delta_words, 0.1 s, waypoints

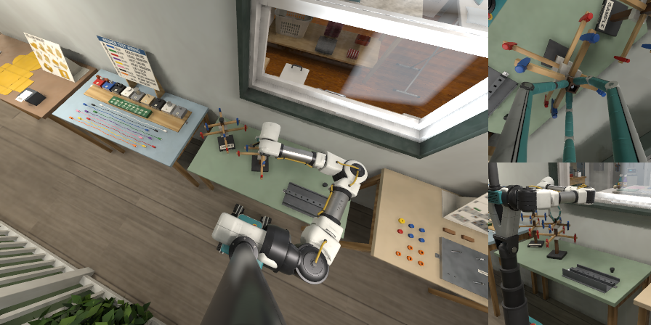R 118 875 465, 3 96 27, 12 -28 95, 16, tips 0 -9 198, 15 6 199, -16 8 199. Base. Camera 1179, 0 92 38, 100 0 0

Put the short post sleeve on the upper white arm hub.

R left 1 down 2 close 15t500501499i484498495m516497495 B501500500
